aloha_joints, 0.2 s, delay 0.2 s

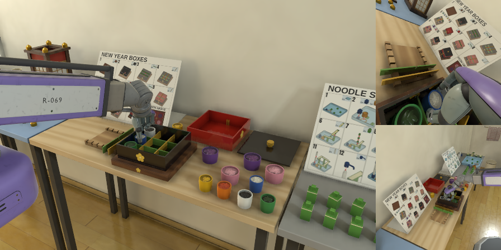R joints 6 73 48 31 -47 -55, 635 23 70, -1 -1 -100, 84 55 -1, 21, tips 15 17 122, 15 72 123, 6 35 85, -9 31 77, -18 32 69. Torso joints 691. Base. Camera -168 -598 619, 79 42 -45, 47 -88 0
[0.098, 1.266, 0.048, 0.533, -0.816, -0.956, 0.23, 0.015, 0.017, 0.122, 0.015, 0.072, 0.123, 0.006, 0.035, 0.085, -0.009, 0.031, 0.077, -0.018, 0.032, 0.069, 0.691, 0.000, 0.000, 0.000]

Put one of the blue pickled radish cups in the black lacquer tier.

[0.097, 1.275, 0.042, 0.519, -0.813, -0.927, 0.27, 0.015, 0.013, 0.122, 0.015, 0.075, 0.123, 0.006, 0.036, 0.085, -0.009, 0.031, 0.076, -0.018, 0.032, 0.069, 0.691, 0.000, 0.000, 0.000]
